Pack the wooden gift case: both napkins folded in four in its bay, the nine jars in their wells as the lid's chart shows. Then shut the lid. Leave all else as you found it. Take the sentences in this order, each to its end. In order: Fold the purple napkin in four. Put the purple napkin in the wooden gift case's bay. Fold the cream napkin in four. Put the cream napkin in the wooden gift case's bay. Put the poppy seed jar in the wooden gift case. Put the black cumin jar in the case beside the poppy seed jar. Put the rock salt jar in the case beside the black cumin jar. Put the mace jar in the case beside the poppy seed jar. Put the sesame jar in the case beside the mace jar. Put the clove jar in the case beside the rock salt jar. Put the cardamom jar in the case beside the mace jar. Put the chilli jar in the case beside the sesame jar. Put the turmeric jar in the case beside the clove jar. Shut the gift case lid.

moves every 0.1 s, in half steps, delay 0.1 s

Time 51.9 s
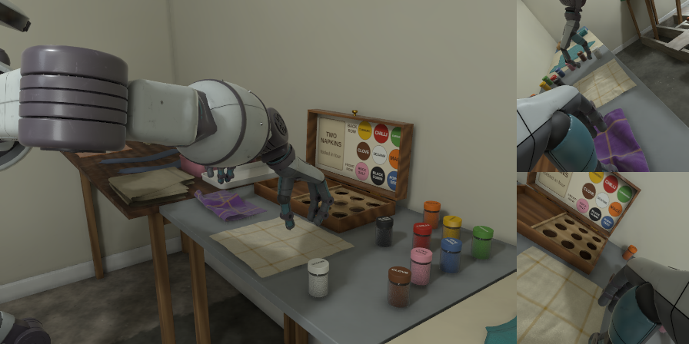C516 R520599493499600501586500551046t521525653i530591655m506592655e443515381 L462599583500600500443501582056t522480653i530404655m506404655e350564654

L551512528500498497500t500499500
L550516527502498496500t500498500i500502500
L543516524503498495500t500494499i500505499m500503499
L539514520502498496500t500498500i500502500m500502500
L532516518502496496500t500498500i500502500
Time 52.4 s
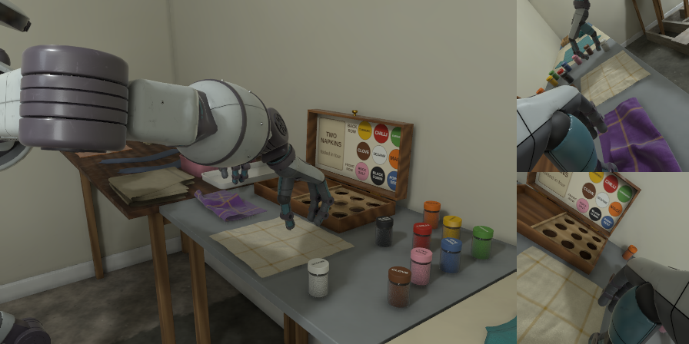C516 R520599493499600501586500551046t521525653i530591655m506592655e443515381 L474602590503600501442501581049t522477653i530407654m506407654e356565650

L528518516502496496500t500501500
L522518511503498495500t500499500m500501500e503500497
L513518507t500495500i500503500m500502500
L507518505502498496500t500500501i500500501m500501500
R500500500 L504524502t500501500i500499500
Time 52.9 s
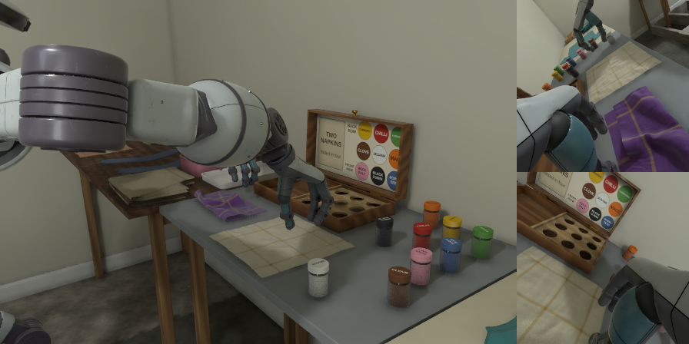C516 R520599493499600501586500551046t521525653i530591655m506592655e443515381 L481607594506600503440502580043t522473653i530410655m506409655e358567648

L504526502
L503526500
L501528502
L500528500
L500526500
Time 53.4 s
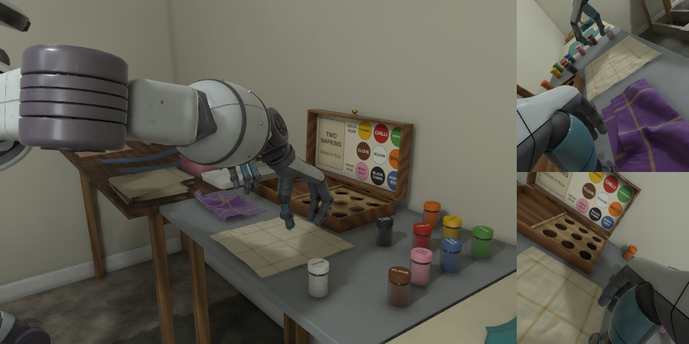C516 R520599493499600501586500551046t521525653i530591655m506592655e443515381 L481614594507600503440502580045t522475653i530409654m506409655e358570647

L500520500
L501518502
L501516502
L500514500
L500512500
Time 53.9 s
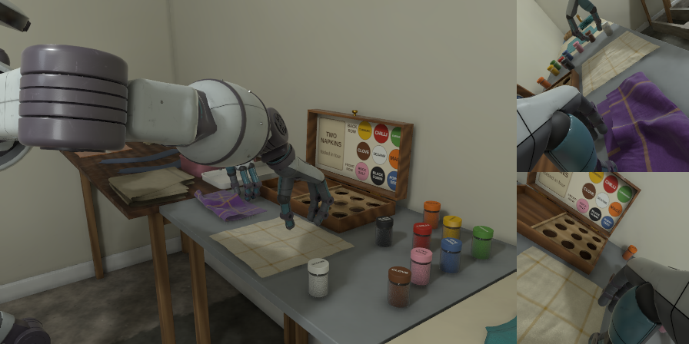C516 R520599493499600501586500551046t521525653i530591655m506592655e443515381 L481619594507600503440502580045t522475653i530409654m506409655e358573646

L500510500
L500508500
hold
L499506498
Lt500501501
L500506500
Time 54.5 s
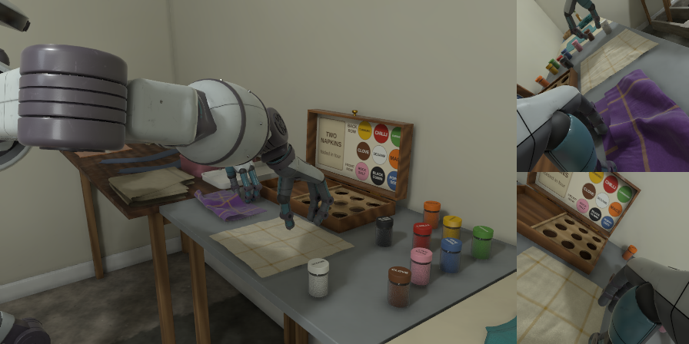C516 R520599493500600501586500551046t521525653i530591655m506592655e443515381 L481620594507600503440501580045t521475653i530409654m506409655e358573646

hold
L500502500
L498496501
L498494501
L497492500
L496494501e497492505
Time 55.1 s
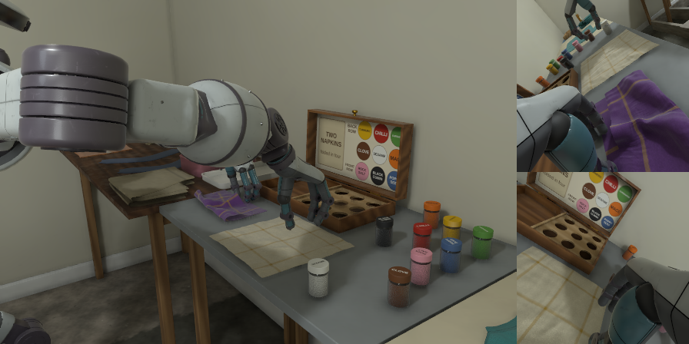C516 R520599493499600501586500551046t521525653i530591655m506592655e443515381 L481619594507600503440502580046t521476654i530409654m506409655e357573646

L496498501
L494502502
hold
L498504501
L499506498
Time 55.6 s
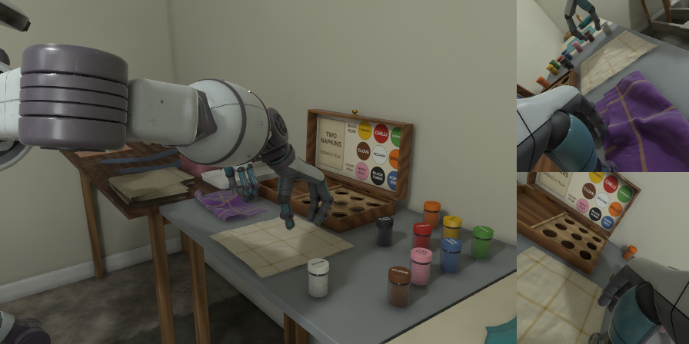C516 R520599493499600501586500551046t521525653i530591655m506592655e443515381 L480619595507600503440502580046t521476654i530409654m506409655e356572647

L499508498
L500508500
L500508500t500500499
Lt500497499i500501500m500502500
L500508503t500496500m500501500
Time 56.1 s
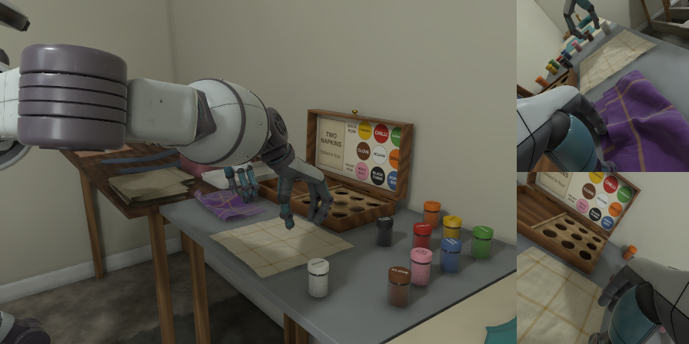C516 R520599493500600501586500551046t521525653i530591655m506592655e443515381 L480620594507600503440502580046t521475653i530409654m506410655e356573647

L498506504t501491499i500504499m500502499
L498506504t501484497i500509498m500504498
L498506504t501482496i500510498m500505498
L498506504t502479495i500513498m500507499
L497502503m500506499
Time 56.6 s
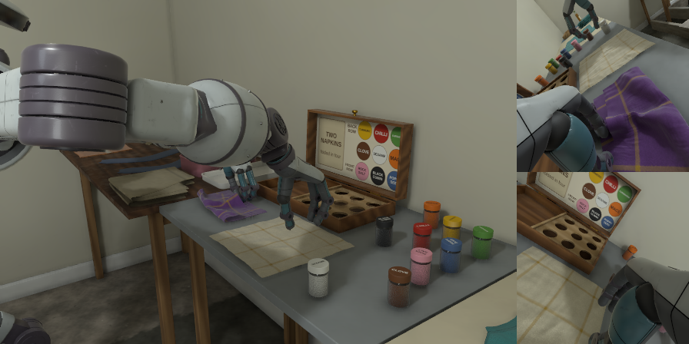C516 R520599493499600501586500551046t521525653i530591655m506592655e443515381 L479621595507600503440502580021t522458650i530419652m506415653e356573647

L497502503t502485496i500511498m500508499
L497500505t500493499i500506499
Lt499502502i500501501m500503501
L498500504t498518506i500491503m500496503
L497500503t498516506
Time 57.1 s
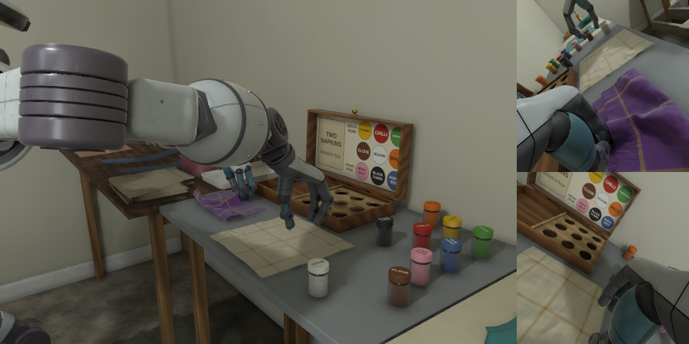C516 R520599493499600501586500551046t521525653i530591655m506592655e443515381 L479621596507600503440502580001t523447648i530428652m506423653e355573648

L497502505i500494502m500499501
L497504505t500504501i500497501m500500501
L497506505t500497499i500503499m500502499
L497506505t501489497i500508498m500505498
L495504507t502481494i500513496m500507497
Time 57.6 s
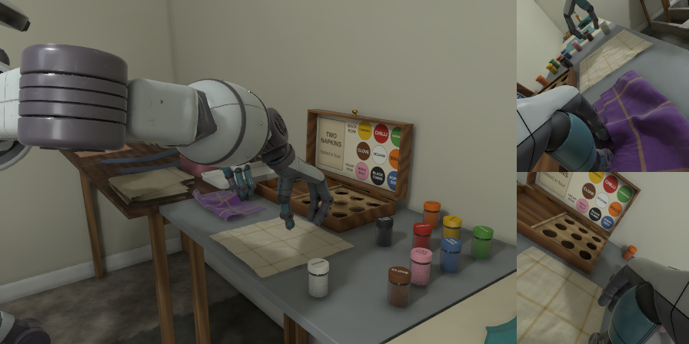C516 R520599493500600501586500551046t521525653i530591655m506592655e443515381 L478620597507600503440502580010t522454651i530424653m506422654e354573649

L497504505t503477491i500515495m500508497
L498502504i500511496m500506498
L498500504t502487494i499511496m500504499
L497500505t499515506i500493503m500495504
L497502505t499511506i500497503m500497504
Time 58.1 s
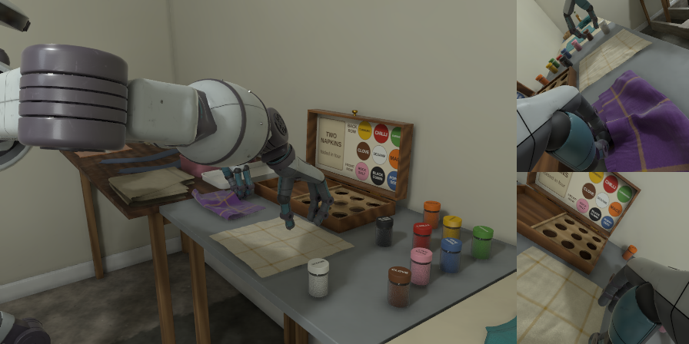C516 R520599493499600501586500551046t521525653i530591655m506592655e443515381 L477620598507600503440502580000t522444649i530429652m506429652e353573649

L498502504t500507504i500498502m500500502
Lt500499501i500502501m500504500
Lt500498501i500504500m500505500
Lt500497500i500504500m500504500
Lt500496500i500505500m500505500
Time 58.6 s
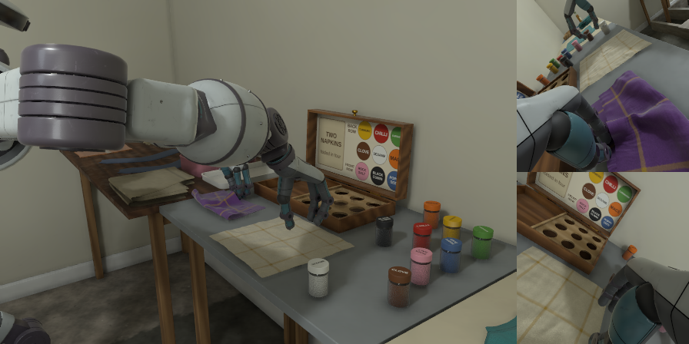C516 R520599493500600501586500551046t521525653i530591655m506592655e443515381 L477620599507600503440502580000t521449653i530429655m506431654e352573649

Lt500496500i500505500m500505500
Li500506500m500505500
Li500507500m500505500
R497500505500498500500t500499500i500501500 Lm500501500
R480496526500486500500 Lt501485495i499511496m500505498
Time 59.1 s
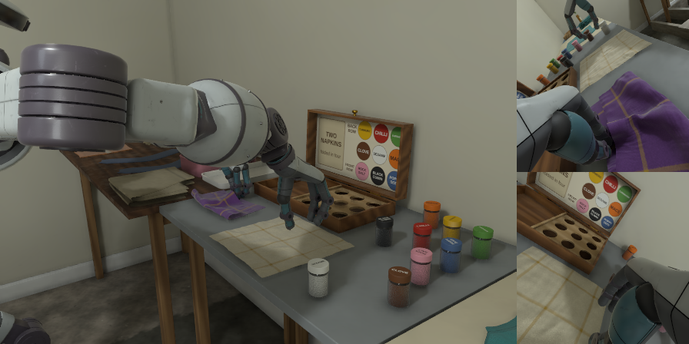C516 R520599493500600501586500551046t521525653i530591655m506592655e443515381 L477620599507600503440502580000t521448654i530434656m506437655e352573649

R461490550500474500500t500498500i500501500m500501500 Lt503473489i499518492m501509495
R452488562499468498500i500501500 Lt505466485i499522490m501511494
R449490564500466500500i500501500m500502500 Lt505466485
R449494562501464502500i500501500
R451494560501464502500t500499500i500501500
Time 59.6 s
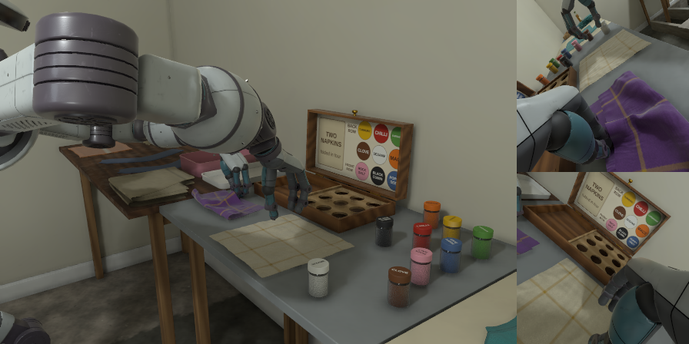C516 R507596508500600500568500573049t521523653i530593655m506593655e447506388 L476620599507600503440502580000t519446654i528436655m505440654e352573649

R451496560500466500500i500501500
R452496562500466500500t500498500i500501500m500501500
R454498563501466502500i500501500
R454500561501466502500i500501500
R454500561501466502500t500499500i500501500m500501499e526478551
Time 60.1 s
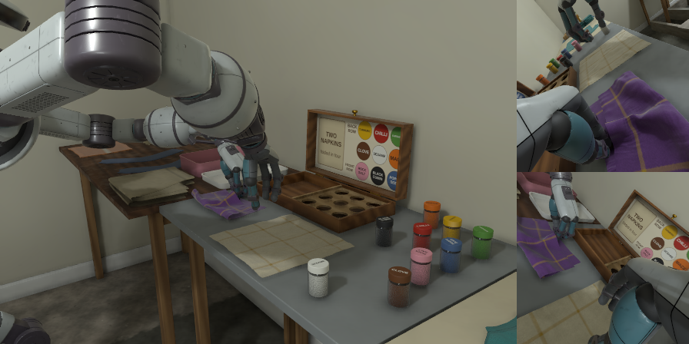C516 R496595522501600500545500589052t521522653i530594655m506595655e452497397 L476620599507600503440502580000t519446654i527436655m505440654e352573649

R455500562501466502500t500499500i500501500e526484548
R456500564501466502500t500498500i500502500m500502500e527490550
R455500562501466502500
R455502562501466502500
R455504565501466502500t500499500i500501500m500501500
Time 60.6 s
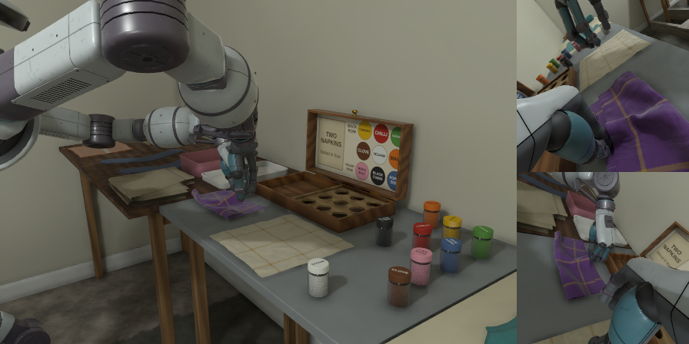C516 R482595540501600500513500599056t521520653i530596655m506596655e460492414 L476620599507600503440502580000t519446654i527436655m505440654e352573649

R453508569501464502500
R453510572501464502500t500499500i500501500m500501500
R453510572501466502500
R451512570501466502500t500498500i500501500m500501500
R453514569503466503500
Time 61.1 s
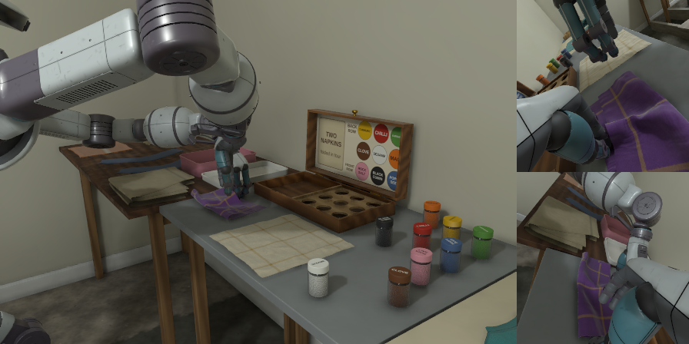C516 R471597556500600500484500599058t521519653i530597655m506597655e467495428 L476620599507600503440502580000t519446654i527436655m505440654e352573649

R456516566504466502500i500501500m500501500
R461518560503466500500i500501500
R463518553501466502500i500502500m500501500
R471518544501466502500i500501500
R476518534501468502500
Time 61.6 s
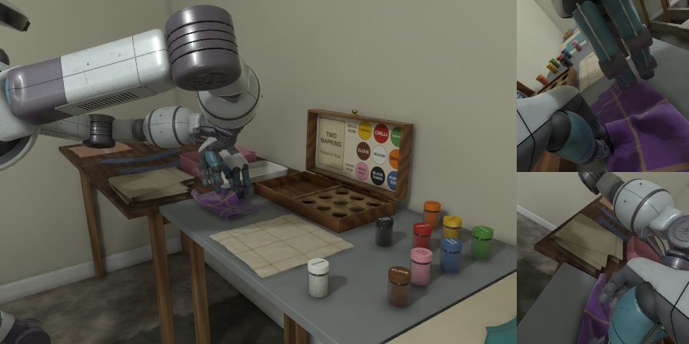C516 R459601572499600501454499589061t521518653i530599655m506599655e474503445 L476620599507600503440502580000t519446654i527436655m505440654e352573649

R481520528501478502500
R485524523
R487528519
R491530515
R493532511
